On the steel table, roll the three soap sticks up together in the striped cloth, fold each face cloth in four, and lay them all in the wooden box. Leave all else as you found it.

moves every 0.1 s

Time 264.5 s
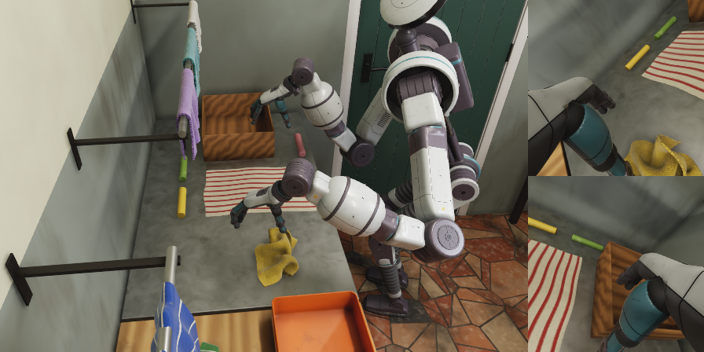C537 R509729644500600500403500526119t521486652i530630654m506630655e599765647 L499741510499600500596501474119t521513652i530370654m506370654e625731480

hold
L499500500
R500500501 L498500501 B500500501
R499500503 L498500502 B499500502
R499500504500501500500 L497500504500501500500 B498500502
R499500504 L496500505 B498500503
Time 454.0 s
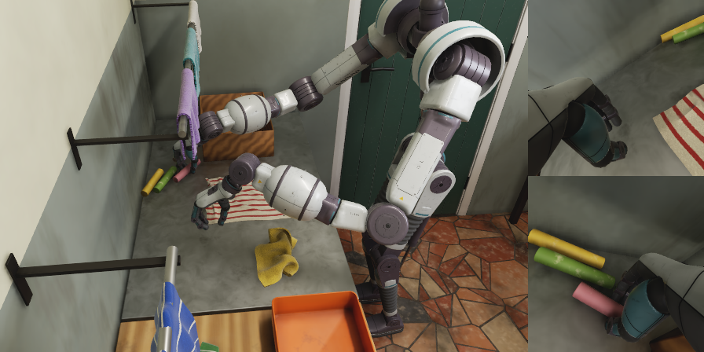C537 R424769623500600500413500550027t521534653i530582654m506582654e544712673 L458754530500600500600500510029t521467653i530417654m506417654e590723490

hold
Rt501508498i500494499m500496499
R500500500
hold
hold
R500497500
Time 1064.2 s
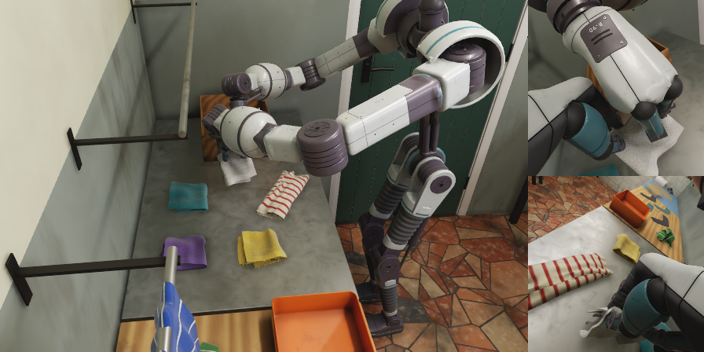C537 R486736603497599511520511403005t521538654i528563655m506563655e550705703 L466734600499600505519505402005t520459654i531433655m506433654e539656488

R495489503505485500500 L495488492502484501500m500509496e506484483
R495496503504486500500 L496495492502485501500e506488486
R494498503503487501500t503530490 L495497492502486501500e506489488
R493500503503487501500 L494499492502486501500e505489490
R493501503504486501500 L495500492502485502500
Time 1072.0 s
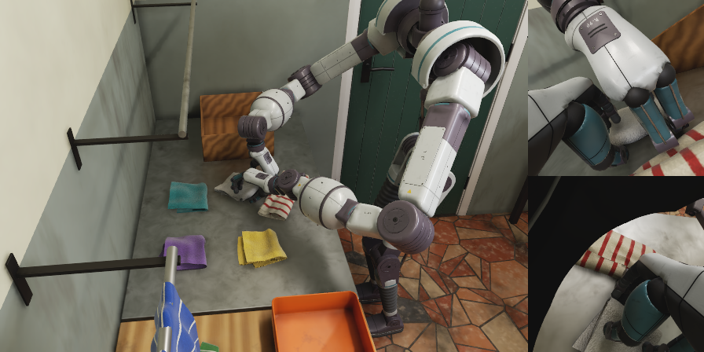C537 R496766595462590523576544452042t521527653i530590654m506589654e544706689 L485764579459587526574549453043t521474653i530411655m506411654e594701463

R503498499500500499500 L502498498
R503498499 L503498499499500499500
R503496498499500499500 L503496499499500498500e493490495
R503495497 L502494499499500498500e491487494
R503494498499500499500 L502493498498500497500e491487494
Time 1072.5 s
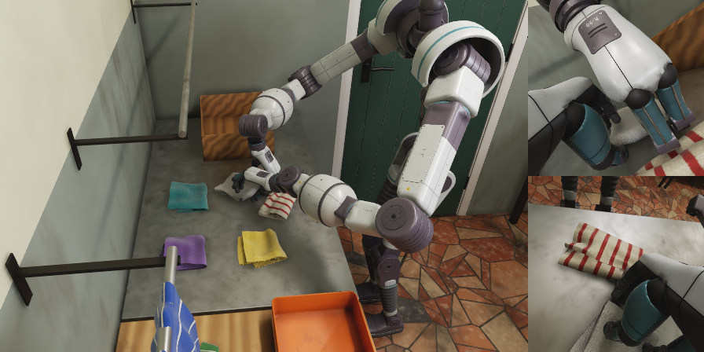C537 R498764594464590523576543452042t521527653i530590654m506589654e544707689 L486762578461589524575546452042t521473653i530411655m506411654e592698461

R502492498 L502491499498500497500e491486495
R501491499499500498500 L502490499499500497500
R501490500499501498500 L501489498498500497500
R501489502499502497500 L502490496498500495500
R500487503498503497500 L502488495498500494500
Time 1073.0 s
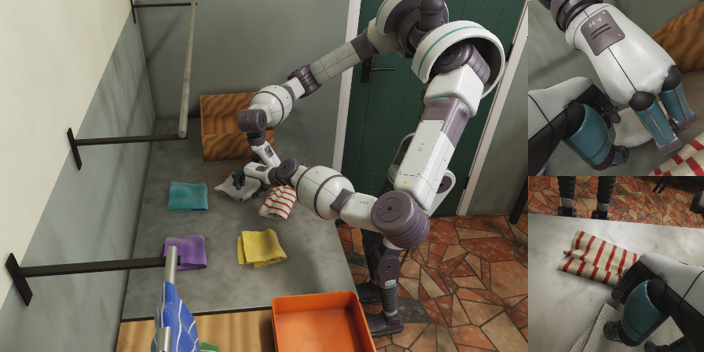C537 R499759594468592521577539449043t521527653i530590654m506590654e544706689 L488757577467592521578539451042t521473653i530411655m506411654e587690458

R498485504498505497500 L502486494498500494500
R498486506498507497500 L502485494498500493500
R499486506498508496500 L502486493498500493500
R499487506497508496500 L501488493498500494500
R499489505497509497500 L501491493499501495500e492479495
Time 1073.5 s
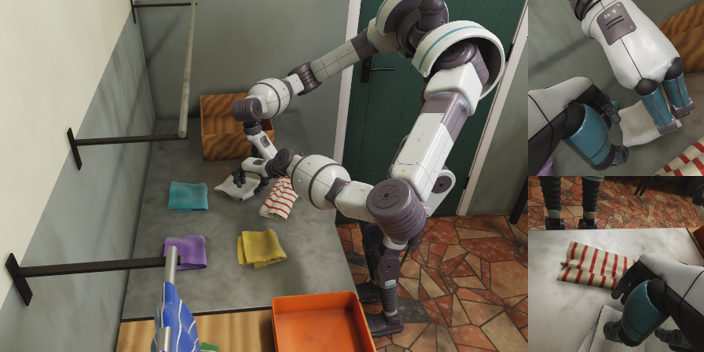C537 R498751597476595521572532438043t521527653i530590654m506590654e544705692 L489751573477596518582529450042t521473653i530411655m506411654e582678454

R499491505497510498500 L501493493499501496500e494481495
R499492505497511498500 L501493492499500497500e497485495
R499493506497513497500 L502495492500500497500
R499493506497515497500 L502496492500501497500
R498493506496516498500 L501495492500501498500
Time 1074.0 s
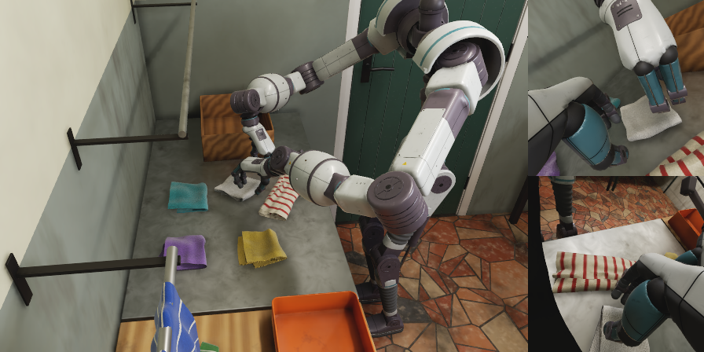C537 R498747600486597520556525421043t521527653i530590654m506590654e547706697 L490748569482597517582524448042t521473653i530411655m506411654e581671451

R499495506496517498500 L501496492500501498500
R499495506496518498500 L501497492500501497500
R499495505496519498500 L501496492
R499496505496519498500 L501497493501501498500
R500497505496519499500 L501498495
